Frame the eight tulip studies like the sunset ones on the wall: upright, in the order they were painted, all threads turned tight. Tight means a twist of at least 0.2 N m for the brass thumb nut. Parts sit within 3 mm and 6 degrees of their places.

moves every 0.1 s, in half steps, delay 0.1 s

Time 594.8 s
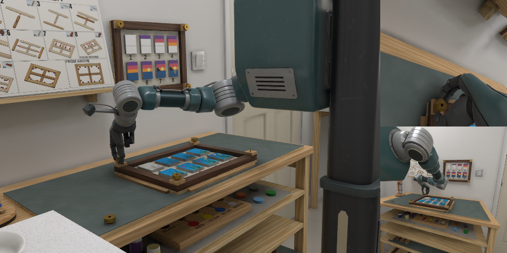C511 R445575509500600500461500592028t514525624i524568625m506569625r490540566l478539559e529533522

Rt501505500i500497500m500496500
hold
Rt500504500i500496500m500496500
Rt500499500m500496501
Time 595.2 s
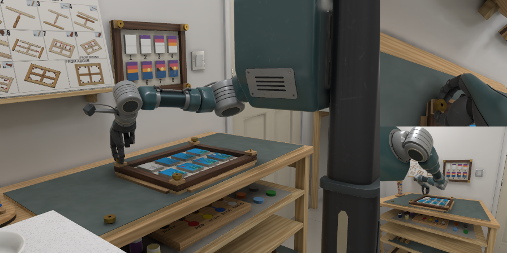C511 R445575509500600500462500592022t515528624i524566625m506565625r490540566l478539559e529533522

Ri500496501m500501501
Rt500507499i499499500m500498499
Rt501518495i498494498m500493497r500501498l501500498
Rt502522493i498492497m499491496r500500497
Rt502520493i499491497r500500497l501500497
R500498500500504500500t501520494i499490497m500490496r500500497
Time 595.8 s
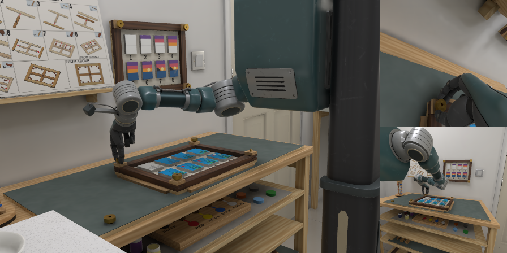C511 R445575509500600500462500592018t515530624i523564625m506564625r490540564l479539558e529533522

R500498500500528500500r500500497l500500498
R500500500500552500500r500500497l500500498
R500500497500566500500e455488459
R503500498500568500500t505522492m499490496r500501497l500501498e451468466
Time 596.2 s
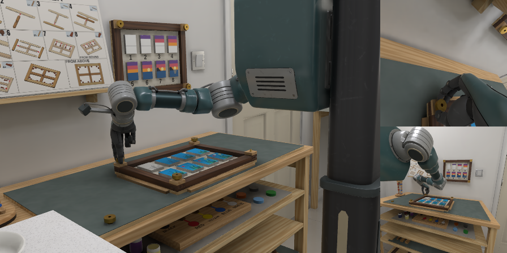C511 R445575509500600500479500598017t513530624i524562625m507563625r490540560l479539555e526534517

R503500498500568500500t507524491i498490496m499488495l500501498e449456470
R503498498500568500500t510527490i497489496m499486494l500501498e452454468
R504498499500562500500t512527489m499484493r499501499e454454471
R500496500500550500500t514527489i497487495m499486494l500501499e462454475
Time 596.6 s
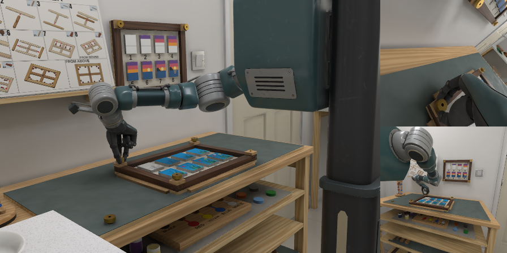C511 R445575509500600500528500596015t508532623i524562625m507563625r490541557l479541552e516526511

R497496500500530500500m499488495r500501499
hold
Rt518527489i497486495r500501499
hold
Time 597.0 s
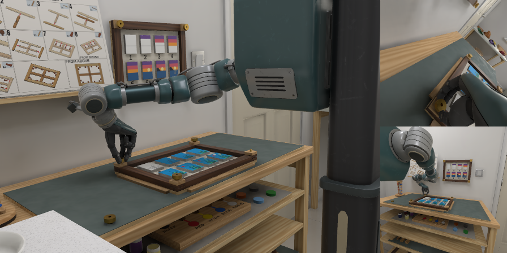C511 R445575509500600500550500587014t506533623i524562625m507562625r490542556l478542551e512520508

Rt514521493i498489497m499490496
Rt505507499i499496499m500497499
Rt500499500i500501500m500501500
Rt500499500m500501500
Rt501499500i500502500m500501500
Rt502498500i500502500m500502500
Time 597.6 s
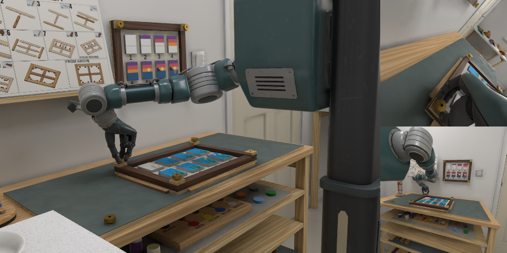C511 R445575509500600500550500587018t505531623i525564625m507564625r490542556l478542551e511520507

Rt503494500i500506500m500505500r500499502l500499501
R502500499t507490500i499508500m500509499l500500503
Rt506493501i499505500m500506500r500499506l500499503
Rt505497501m500502500r500499504l501497504
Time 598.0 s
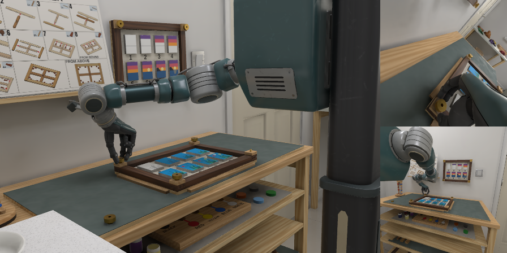C511 R444574509500600500550500587030t509525623i525570625m507570625r490541558l478541553e511520507

R502498499t503500501l501498504
R502494499r500500502l501499503e495488504
R502486496r500500502e496480508
R503476490500492500500r500500502l500500502e498474514
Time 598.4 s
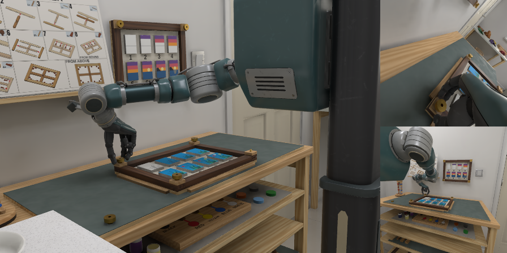C511 R444574509500600500550500587035t514522624i524572625m507572625r490540562l479539557e511519508

R504468482500480500500r500500502e501470522
R505470466500462500500r500500502e504464529
R506478454500448500500r500500502e507466530
R509488444500434500500
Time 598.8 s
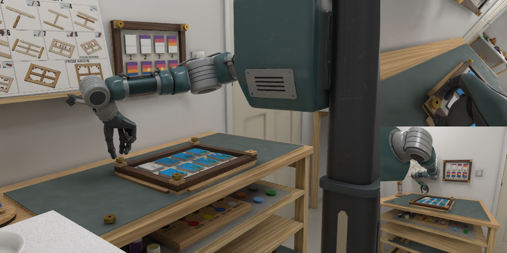C511 R445569505500600500537500593035t514522625i524572625m507572625r490540565l478539559e512513513

R510496436500426500500
R511500433500422500500
R509500434500422500500
R508498433500424500500
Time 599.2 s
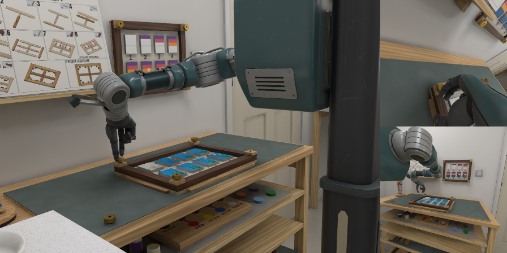C511 R447568493500600500486500599035t514522625i524572625m507572625r490540566l479539559e515510519

R508498433500424500500
R509500431500422500500
R511500433500422500500
R511500433500422500500e511482519
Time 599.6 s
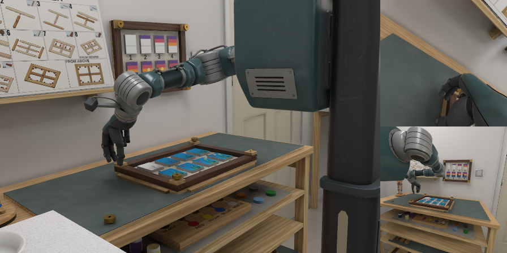C511 R448568479500600500435500576035t514522625i524572625m507572625r490540566l479539559e518508523

R509498434500424500500e510480517
R508500433499424498500e508480514
R508500433499422498500
R508500433500422500500
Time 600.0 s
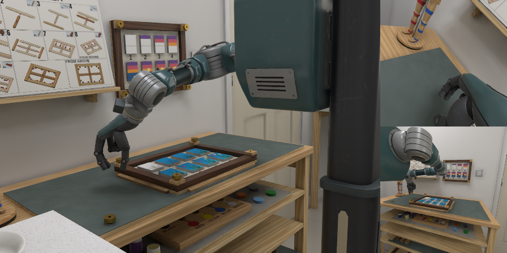C511 R450568465500600500405500530035t514522625i524572625m507572625r490540566l479539559e519504526

R508498433498422501500e500484503
R508498433498422501500e493476498
R509500434500422500500e486470491
R508500433499424498500e477468479
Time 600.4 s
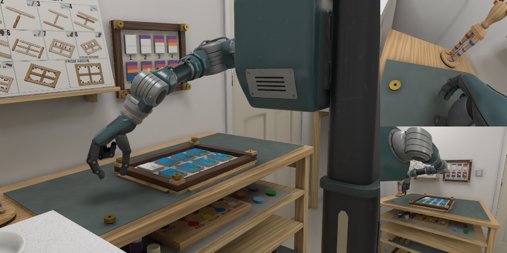C511 R452567451500600501404500473035t514522625i524572625m507572625r490540566l479539559e519500526

R506500434499424498500e477480475
R506506434500424500500e482526471
R507518435500426500500e488582467
R508528440498430501500e495610459
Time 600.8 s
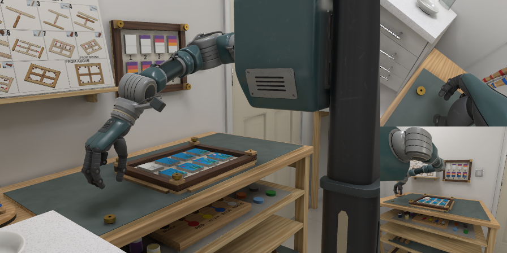C511 R454568438500600501432501426035t514522625i524572625m507572625r490540566l479539559e514498521

R508536447498438501500e497610448
R506532461500452500500e498586450
R506524474500468500500e501562460
R502512486500484500500
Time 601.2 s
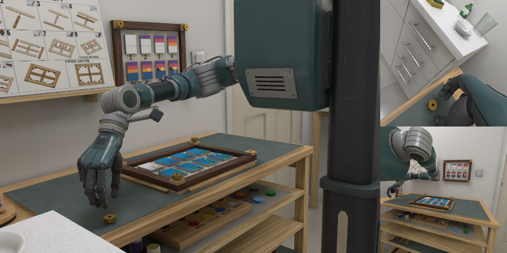C511 R455574427500600500470500405035t514522625i524572625m507572625r490540566l479539559e513519511

hold
hold
hold
hold
hold
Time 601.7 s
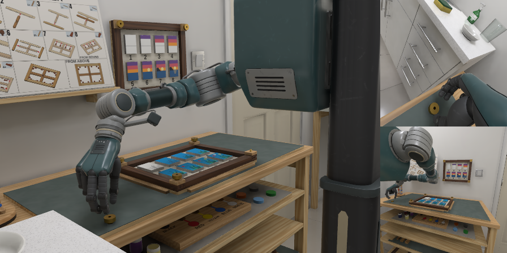C511 R455576425500600500477500403035t514522625i524572625m507572625r490540566l479539559e513523509

R503500500
hold
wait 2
R502506499
R503512500501498502500
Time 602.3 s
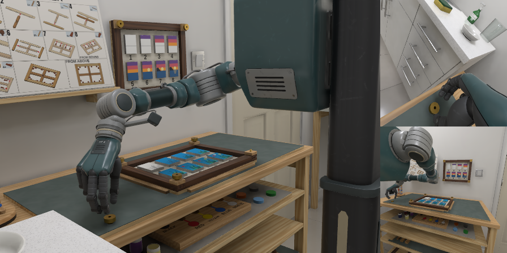C511 R455576425500600500477500403035t514522625i524572625m507572625r490540566l479539559e513523509

R503520500
R502522499
R502524499
R500522500
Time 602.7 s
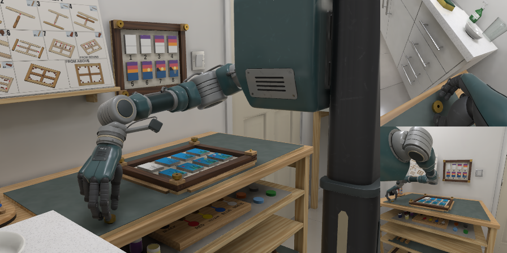C511 R456580425500600500478500403035t514522625i524572625m507572625r490540566l479539559e514525508

R502516499
R502508499e506518495
R502504499
hold
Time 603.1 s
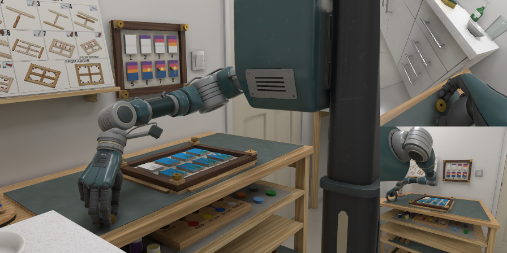C511 R456583425500600500478500403035t514522625i524572625m507572625r490540566l479539559e515527507

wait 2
Rt501506500i500496500m500495500
hold
Rt500505500i500496500m500495500
Rt500505500i500496500m500495500
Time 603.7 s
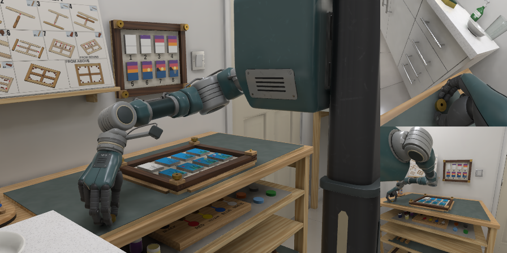C511 R456584425500600500478500403026t515527625i524568625m507568625r490540566l479539559e515528507

Rt500504500i500496500m500495500
Rt500505500i500496500m500495500
Rt500499500i500498500m499500500
Rt500506498m499498499r500500499
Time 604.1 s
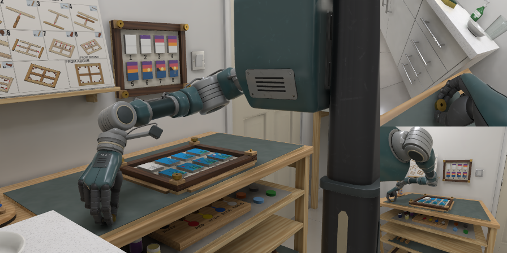C511 R456583425500600500478500403020t515529625i524564625m507564626r490540566l479539559e515528507

Rt501511497i499497499m500496498r500500497l500501498
Rt501514496i499496498m500494497l501500497
R502494499t501512497i499495498m500494498r500500497l501501497
R502486499i499494499r500500497l501501498
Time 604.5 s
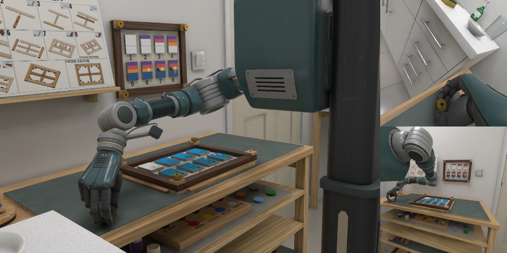C511 R456583425500600500478500403018t515531624i524565625m506564625r490540563l479539557e515528507

R502474499r500500497l501501498
R502460499r500500497l500500498
R502446499
R502434499i499494498r500501497l500500498
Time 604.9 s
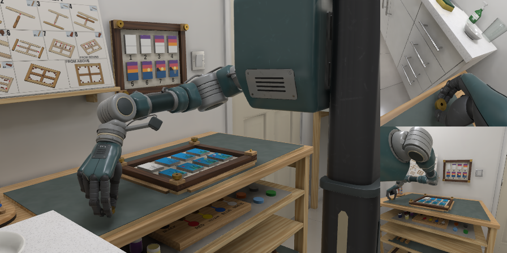C511 R455577425500600500477500403018t515531624i524564626m506564625r490540560l479540554e514526508

R502440499
R502456499
R502476499r499501498l500501499
R502488499
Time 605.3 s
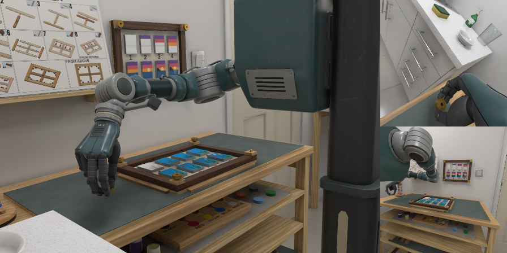C511 R455566425500600500478500403018t515531624i524564625m506564625r490541557l479540552e513521510

hold
Rt500511497r500501499l500501499
hold
B500498500
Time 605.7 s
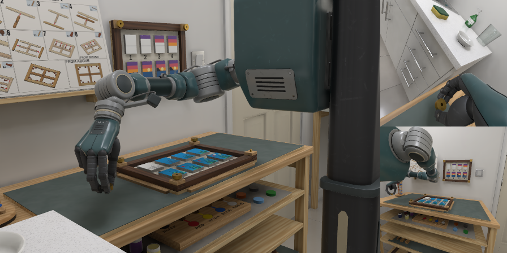C511 R455566425500600500477500403018t515531624i524564625m506564625r490542556l478542551e513520510

B500492500
B500481499
B500470499
B500461499
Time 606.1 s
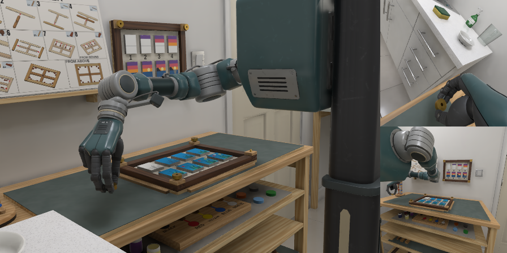C511 R458566428500600501477501403018t515531624i524564625m506564625r490543556l478542551e515520512

B501453499
B501447499
B501442499
B500440499
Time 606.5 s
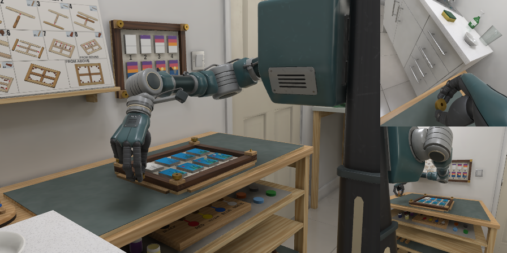C511 R472566444500600500477500403018t515531624i524564625m506564625r490543556l478542551e528520526

B500438499
B500438499
R502500499 B501440499
B501444499
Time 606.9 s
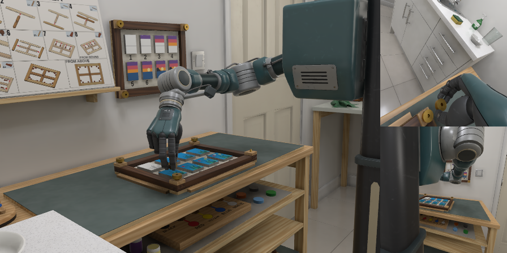C511 R490566464500600500477500403018t515531624i524564625m506564625r490543556l478542551e546520545

B501450499
B500457500
B500465500
B500473500
